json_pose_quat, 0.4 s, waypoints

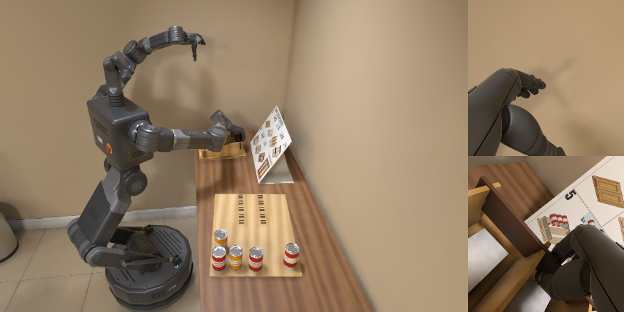R 652 -98 852, 7 -11 -99, 94 -32 11, 0, tips 17 42 123, 16 56 126, 5 54 125, -12 51 121, -27 51 109. L 548 111 1367, 45 21 -87, -79 -36 -50, 96, tips 15 12 123, 21 -106 124, 4 -106 125, -13 -107 122, -28 -104 102. Base. Camera -477 -1281 1843, 56 61 -56, 74 -68 1
{"right": {"position": [0.652, -0.098, 0.852], "rotation": [0.069, 0.813, 0.578, -0.003], "gripper": 0.000, "thumb": [0.017, 0.042, 0.123], "index": [0.016, 0.056, 0.126], "middle": [0.005, 0.054, 0.125], "ring": [-0.012, 0.051, 0.121], "little": [-0.027, 0.051, 0.109]}, "left": {"position": [0.548, 0.111, 1.367], "rotation": [0.218, -0.814, 0.520, -0.139], "gripper": 0.096, "thumb": [0.015, 0.012, 0.123], "index": [0.021, -0.106, 0.124], "middle": [0.004, -0.106, 0.125], "ring": [-0.013, -0.107, 0.122], "little": [-0.028, -0.104, 0.102]}, "base": [0.000, 0.000, 0.000]}

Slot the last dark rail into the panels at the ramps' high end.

{"right": {"position": [0.652, -0.098, 0.851], "rotation": [0.068, 0.814, 0.577, -0.003], "gripper": 0.004, "thumb": [0.018, 0.039, 0.123], "index": [0.015, 0.060, 0.125], "middle": [0.005, 0.057, 0.125], "ring": [-0.013, 0.054, 0.121], "little": [-0.027, 0.054, 0.109]}}
